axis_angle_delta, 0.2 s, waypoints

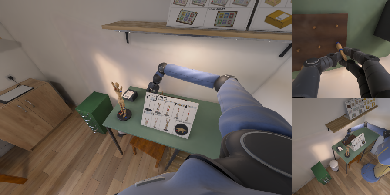R 859 -392 75, 36 4 -93, 67 68 29, 0, tips 0 -8 175, 15 12 178, -15 3 175. Base. Head -22 44. Camera 131 -39 781, 67 -27 -69, -38 -93 0

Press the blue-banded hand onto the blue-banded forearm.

position: -0.1 0.0 -1.0; rotation: -0.53 0.81 0.25 0.3; thumb: 0.0 2.0 -1.1; index: 0.0 -2.2 -0.9; middle: 0.0 -1.2 -0.6
base: 0.0 0.0 0.0
